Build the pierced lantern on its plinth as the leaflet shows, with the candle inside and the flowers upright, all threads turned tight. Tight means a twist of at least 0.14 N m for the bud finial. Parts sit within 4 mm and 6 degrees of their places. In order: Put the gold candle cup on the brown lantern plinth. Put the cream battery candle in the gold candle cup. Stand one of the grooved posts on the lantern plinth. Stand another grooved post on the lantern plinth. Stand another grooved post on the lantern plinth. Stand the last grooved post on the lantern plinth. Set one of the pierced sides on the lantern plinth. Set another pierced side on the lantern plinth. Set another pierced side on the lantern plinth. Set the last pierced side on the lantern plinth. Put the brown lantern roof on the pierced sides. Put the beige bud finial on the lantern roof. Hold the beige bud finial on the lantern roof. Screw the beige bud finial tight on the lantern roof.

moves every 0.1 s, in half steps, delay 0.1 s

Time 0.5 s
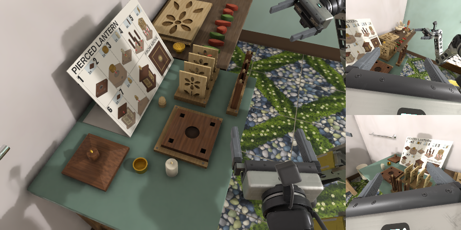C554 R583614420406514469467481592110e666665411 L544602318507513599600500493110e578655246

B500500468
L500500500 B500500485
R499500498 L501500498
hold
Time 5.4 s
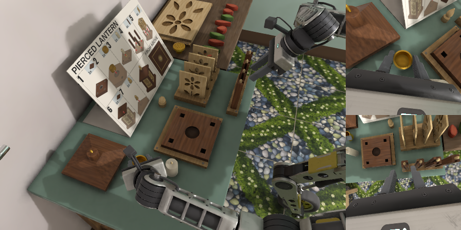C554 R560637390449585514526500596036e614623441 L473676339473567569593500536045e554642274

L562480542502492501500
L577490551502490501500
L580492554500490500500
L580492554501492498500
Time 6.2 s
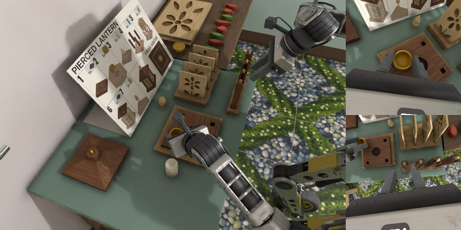C554 R560637390449585514526500596036e614622441 L503669360464567565588501547045e569658275

L541514529500496500500
L526518518
L516516509
L507510504
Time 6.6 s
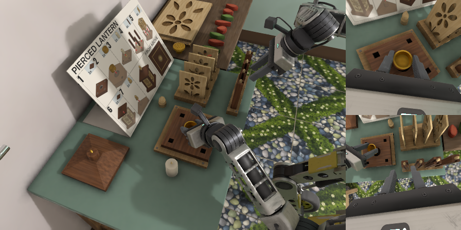C554 R560637390449585514526500596036e614622441 L513672367462567564586500551045e574662278

hold
hold
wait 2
L499502498501500498500
L499510498
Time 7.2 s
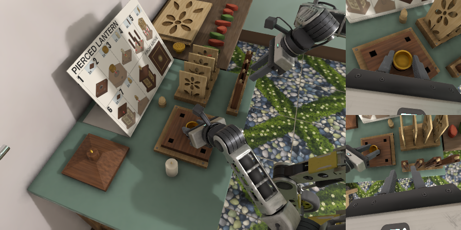C554 R560637390449585514526500596036e614622441 L513673367462567564586500550045e575662278

L501516498
L501516498
L500510500
hold
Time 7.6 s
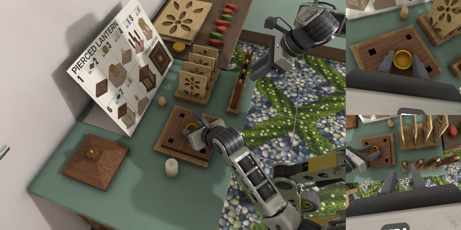C554 R560637390449585514526500596036e614622441 L513676367463567564586499550045e575663277

hold
L500502500500500500517
hold
hold
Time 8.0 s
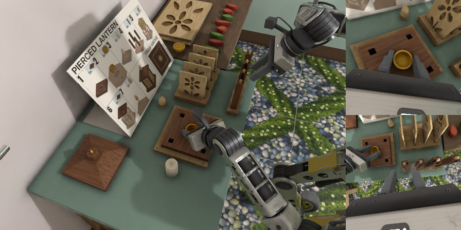C554 R560637390449585514526500596036e614622441 L513676367463567564586500550061e576663277

hold
L501492498
L503480497
L503464490
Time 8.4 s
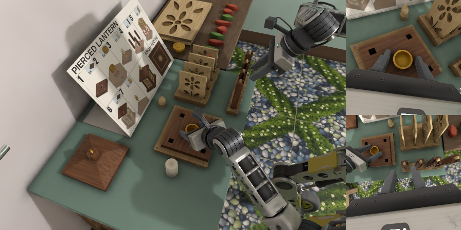C554 R560637390449585514526500596036e614622441 L514675367463567564586500550062e576663277

L501446482500498500500
L492444466498494499500
L477456445499488498500
L465470424497484497500e490494470
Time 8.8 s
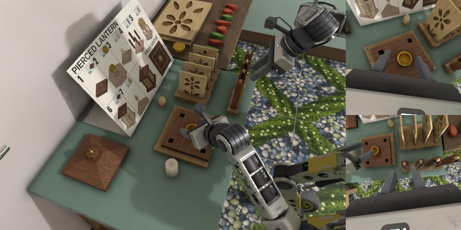C554 R560637390449585514526500596036e614622441 L513664361461567563585500553062e573661275

L457480414496482499500e494496465
L452484410496480499500e494492458
L451486408497478497500e494488458
L461496423497482497500e498492466
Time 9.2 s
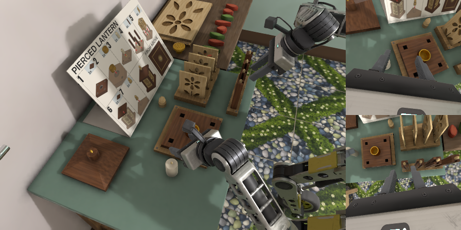C554 R560637390448585514526500596036e614623441 L503659341453569555576500565062e571659267

L477516453496490499500
L488520478498496499500
L496510493500498500500
hold
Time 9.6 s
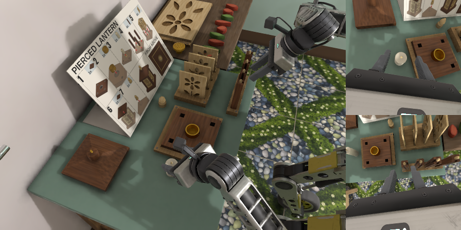C554 R560637390449585514526500596036e614623441 L499662332450571550571500570062e572659261

L500500500
hold
L499504502
L497512503
L494524505
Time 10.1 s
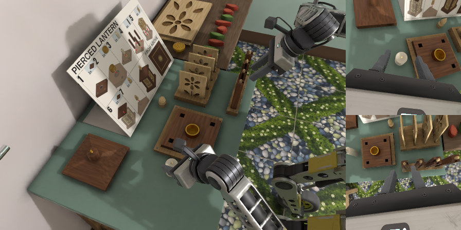C554 R560637390449585514526500596036e614623441 L499662332450571550571500571062e572659261

L491538508
L491546510
L491550510
L493544508
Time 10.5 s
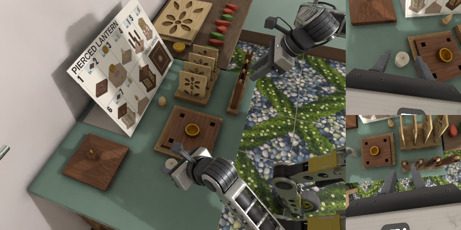C554 R560637390449585514526500596036e614623441 L497670333450571550571500571062e574660262

L494528505
L498514501
hold
hold
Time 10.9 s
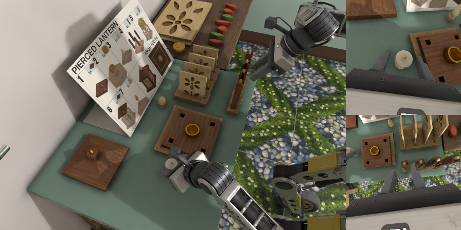C554 R560637390449585514526500596036e614623441 L496677334450571550571500571062e575661263

hold
L500500500500500500460
L500500500500500500460
L500500500500500500460
L500500500500500500464
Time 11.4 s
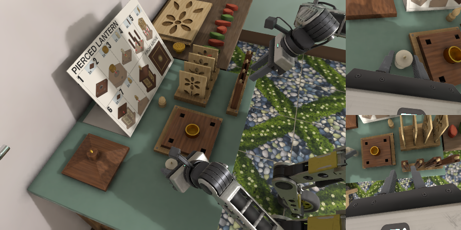C554 R560637390449585514526500596036e614623441 L496677334450571550571500570036e575661263

hold
hold
L500490500
L500472500
L505458510
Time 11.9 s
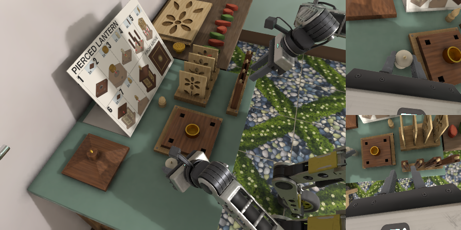C554 R560637390449585514526500596036e614623441 L496675334450571550571500570036e575661263

L517452532
L532456558e490500545
L542464580e496504561
L548472590e489494555
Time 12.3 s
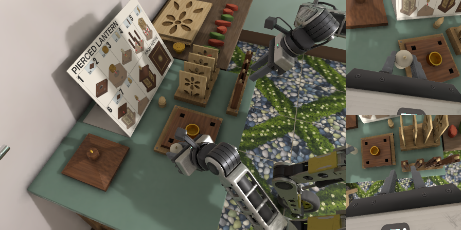C554 R560637390449585514526500596036e614623441 L501666344450571550571500571036e572660268

L550474591e474478538
L543486578e470474524
R500500500 L532504558e478482516
L522514538e488490507
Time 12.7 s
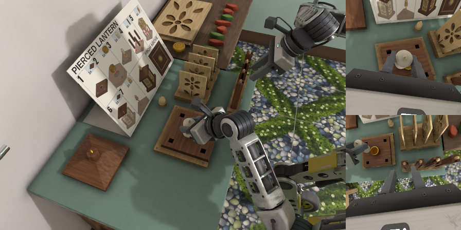C554 R560637390449585514526500596036e614622441 L510662362450571550571500571036e567657277

L512514522e492492500
L505512510e495496496
hold
hold
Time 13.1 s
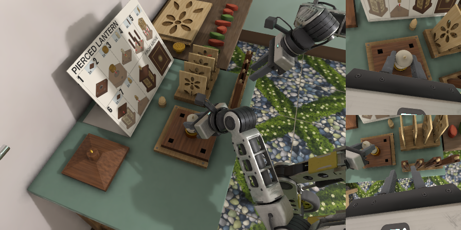C554 R560637390449585514526500596036e614623441 L513665367450571550571500571036e565655278

hold
L500500500
L500504500
L500510500
L500514500
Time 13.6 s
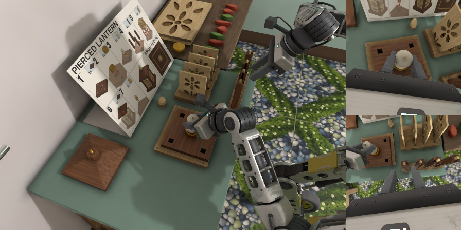C554 R560637390449585514526500596036e614623441 L513665367450571550571500570036e565655278

L500512500
L500508500
hold
hold
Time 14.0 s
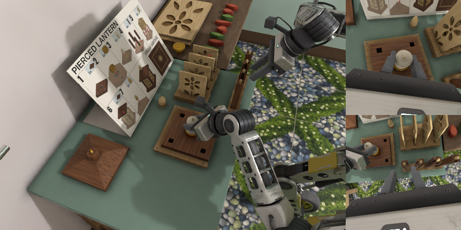C554 R560637390449585514526500596036e614623441 L513667367450571550571500570036e566656278

hold
L501502498
L500506500
L500512500
L502518501
L500514500
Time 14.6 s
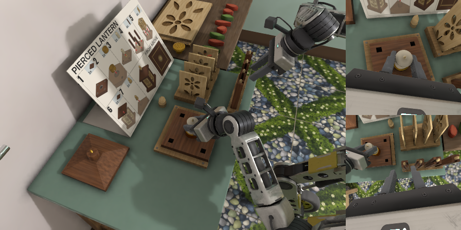C554 R560637390449585514526500596036e614623441 L513669367450571550571500570036e567656277

L500508500500500500522
hold
L500502500
hold
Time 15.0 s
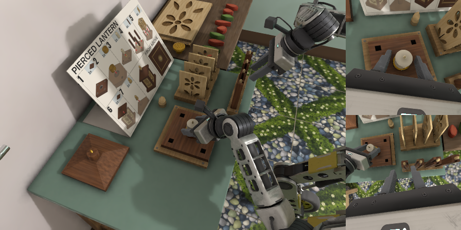C554 R560637390449585514526500596036e614623441 L513671367450571550571500570058e567657277

L500498500
L502488499
L503474497
L505454491
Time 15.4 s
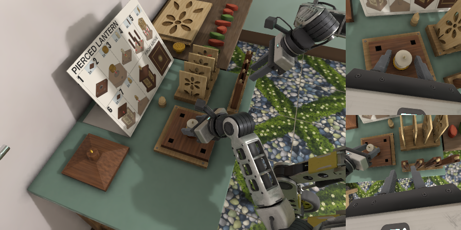C554 R560637390449585514526500596036e614623441 L513669366450571550571500570058e567657277

L505438485
R496500501501502502500 L494436471
R491498503502506507500e501488504 L478442456500502500500
R483496507504510514500e501476509 L462454438
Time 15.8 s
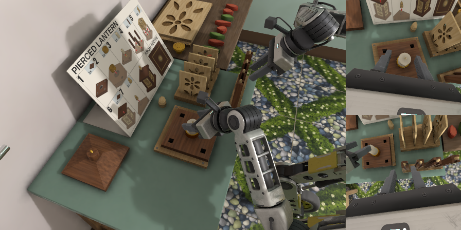C554 R559637390448584515527500596036e614623441 L513656361450571550571500570058e563653276

R478498510506512521500e503478509 L452464425500504500500
R478510510507510519500e506486508 L447468421
R481524509506508514500e506490506 L443466420500502500500
R485544508503504509500e513498506 L444468418500502500500
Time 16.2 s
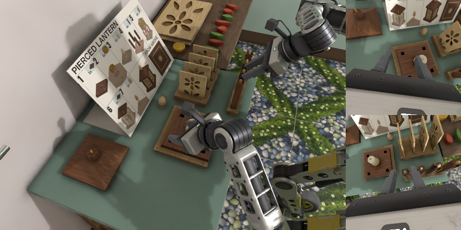C554 R554638392439575523535500594036e615618443 L502648345451570552573500569058e560648265

R490558505e517512505 L445468418501504502500
R493562502 L445468418
R495558503 L445468418500502500500
R498542501 L449470422500504500500
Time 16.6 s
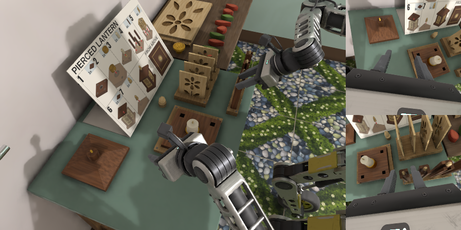C554 R552651393437573524536500593036e618621444 L490641326452570553574500567058e558643254

R500526500 L453472429e494476477
L464478447
L478488468500500500500
R500500500 L490496484
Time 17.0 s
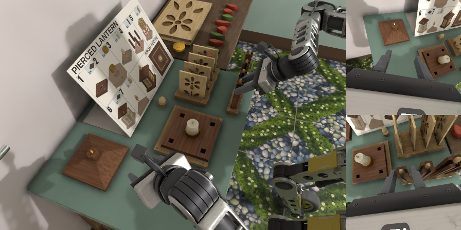C554 R552656393437573524536500593036e619623444 L481635312453570554575500566058e557637248

hold
L500500500
hold
R500500500500500500464
hold
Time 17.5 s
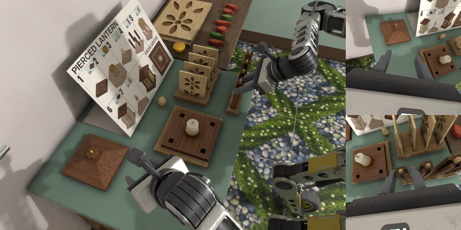C554 R552656393437573524536500593036e619623444 L481635311453570554575500566058e557636247

hold
hold
R500498500
R500488500
R498476499
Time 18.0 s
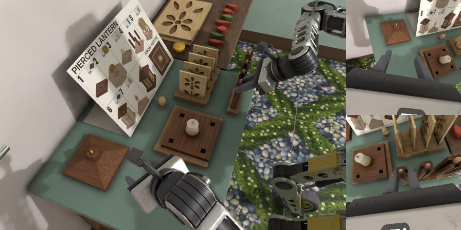C554 R552656393437573524536500593022e619623444 L481635311453570554575500566058e557636247

R494460500
R483448501
R454452501
R428462497
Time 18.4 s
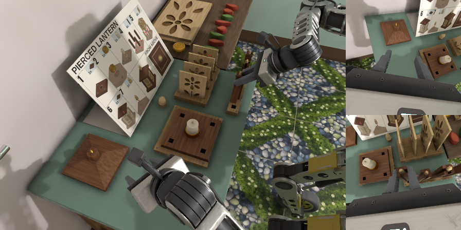C554 R549646393437573524536500593022e617620444 L481635311453570554575500566058e557636247

R425460477
R433450459
R437448445
R437454439e430456443
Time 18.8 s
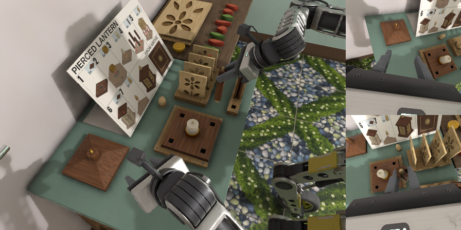C554 R533636387437574524536500593022e604616436 L481635311453570554575500566058e557636247

R429466437e435444440
R423476439499500502500
R418486439
R416492441499500502500
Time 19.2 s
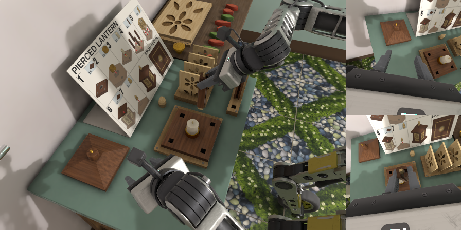C554 R517629373437574525536500593022e589607422 L481635311453570554575500566058e556636247

R420498446
R429506453
R446520465
R463536476
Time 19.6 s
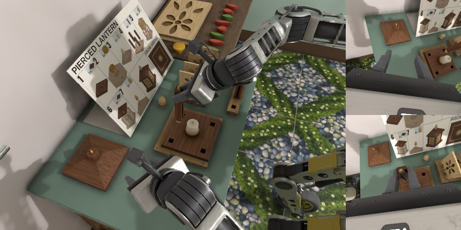C554 R501630361437574525537500593022e580604404 L481635311453570554575500566058e556636248

R479552487
R489558495
R493558496
R495552496
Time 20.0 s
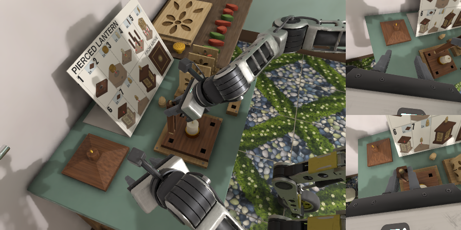C554 R496641358437573525536500593022e579608398 L481635311453570554575500566058e556636248

R497540497
R498524499
R498510499
hold
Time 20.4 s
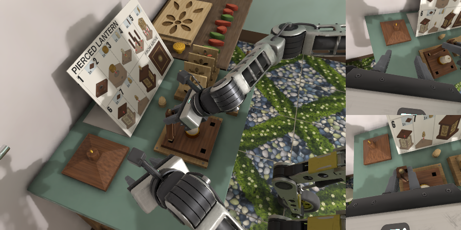C554 R495648358436573525536500593022e579613397 L481635311453570554575500566058e556636248

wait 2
R500502500
R501506498
R501512498
R500518500
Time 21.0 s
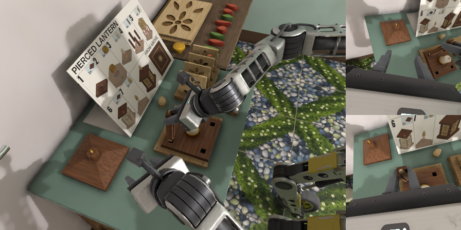C554 R495649358436573524536500593022e579613397 L481635311453570554575500566058e556636247

R500520500
R500518500
R500512500
R500508500
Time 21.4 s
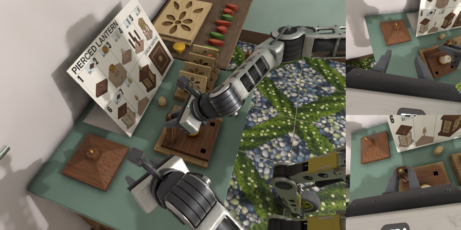C554 R495653358437573525536500593022e579615397 L481635311453570554575500566058e556636247

hold
hold
R500500500500500500514
hold
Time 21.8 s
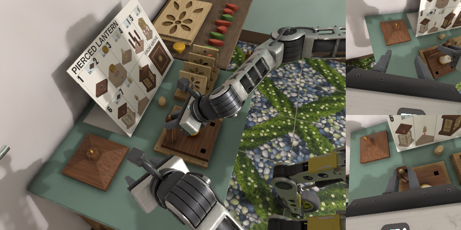C554 R495654358436573525536500593022e580616397 L481635311453570554575500566058e556636247

hold
hold
R500498500
R502488499
R505472497
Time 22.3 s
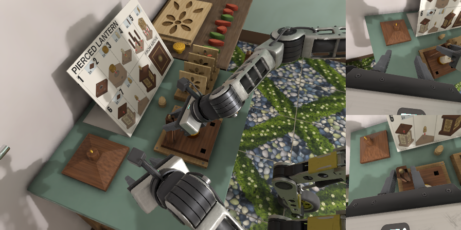C554 R495654358436573525536500593036e580615397 L481635311453570554575500566058e556636247

R507448496
R513430500
R527434508
R541446523
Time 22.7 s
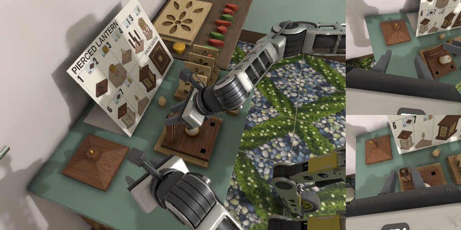C554 R497644357436573524536500593036e579611398 L481635311453570554575500566058e556636247

R559468541
R575488556
R585500566
R588502569
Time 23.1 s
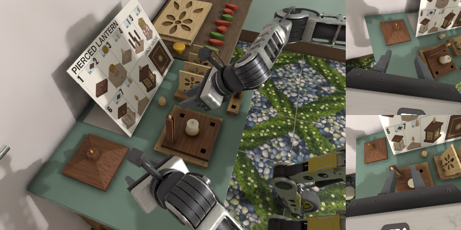C554 R510635365436573524536501593036e584609412 L481635311453570554575500566058e556636247

R588502569
R588504569
R588504569
R586502566
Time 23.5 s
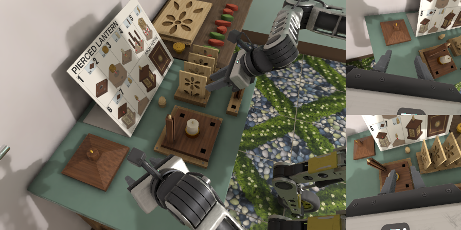C554 R529635381436573524536501593036e596611430 L481635311453570554575500566058e556636247

R588502567
R586504568
R577510561
R566520552e593492539
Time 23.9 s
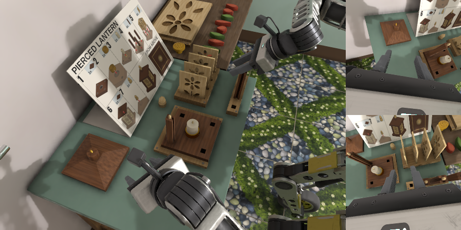C554 R548635396436573524536501593036e615611445 L481635311453570554575500566058e556636247

R541540536
R516558522
R501568511
R494568505
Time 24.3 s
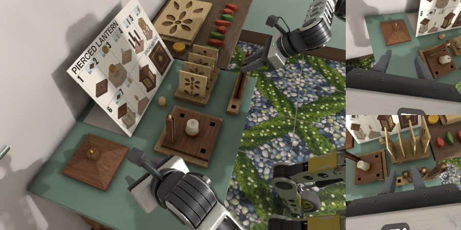C554 R557644404436573524536500593036e631612451 L481635311453570554575500566058e557636247

R496552501
R498532499
R500514500
hold
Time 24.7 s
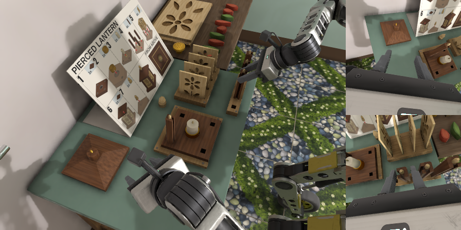C554 R556655405436573525536500593036e633617451 L481635311453570554575500566058e557636247

hold
R500500500500500500464
hold
hold
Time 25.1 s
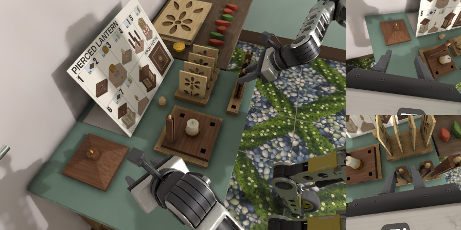C554 R557656405436573525536500593021e633618451 L481635311453570554575500566058e557636247

hold
R500498500
R500488500
R498474499
R491458501
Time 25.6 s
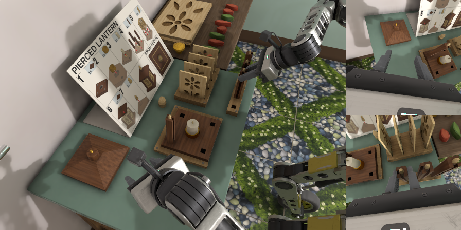C554 R556654405436573525536500593022e633617451 L481635311453570554575500566058e557636247

R479448502
R451458497
R422474489e433492480
R417484462e412496465
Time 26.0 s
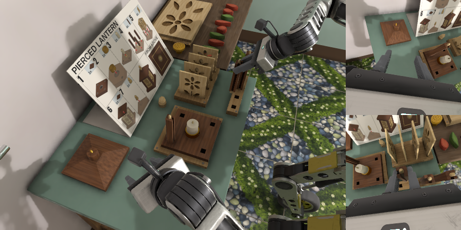C554 R548644405437573525536500593022e627614450 L481635311453570554575500566058e557636247

R427490438
R427496430
R422498434
R413500450
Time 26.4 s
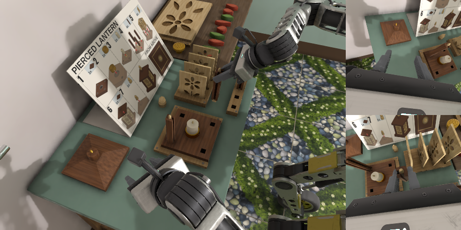C554 R531643391437573525537500593022e607615439 L481635311453570554575500566058e557636247

R406502467
R406508480
R414514486
R444524491
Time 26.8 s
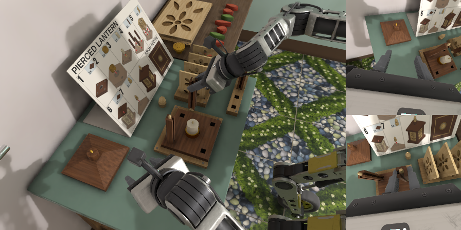C554 R511644384437574525537500593022e593615426 L481635311453570554575500566058e557636247

R474528496
R492520500
R498506501
hold
